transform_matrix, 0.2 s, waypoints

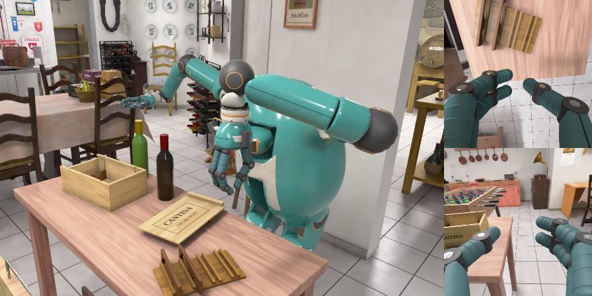R 253 -744 1065, 98 19 -7, 19 -98 -1, 45, tips 0 -31 145, 12 31 147, -12 30 147. L 469 281 1104, 0 0 -100, -100 1 0, 13, tips 0 15 145, 12 -15 146, -12 -15 146. Base. Camera 945 838 1441, -59 -74 -33, -79 62 3
right matrix: 0.073 0.186 0.980 0.253 0.008 -0.983 0.186 -0.744 0.997 -0.006 -0.073 1.065; gripper: 0.045; thumb: 0.000 -0.031 0.145; index: 0.012 0.031 0.147; middle: -0.012 0.030 0.147
left matrix: -0.008 -1.000 0.002 0.469 -1.000 0.008 -0.001 0.281 0.001 -0.002 -1.000 1.104; gripper: 0.013; thumb: 0.000 0.015 0.145; index: 0.012 -0.015 0.146; middle: -0.012 -0.015 0.146
base: 0.000 0.000 0.000

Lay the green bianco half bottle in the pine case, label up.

right matrix: 0.073 0.186 0.980 0.253 0.008 -0.983 0.186 -0.745 0.997 -0.006 -0.073 1.065; middle: -0.012 0.031 0.147
left matrix: -0.008 -1.000 0.002 0.468 -1.000 0.008 0.000 0.281 0.000 -0.002 -1.000 1.104; index: 0.012 -0.014 0.146
base: -0.011 0.034 0.020
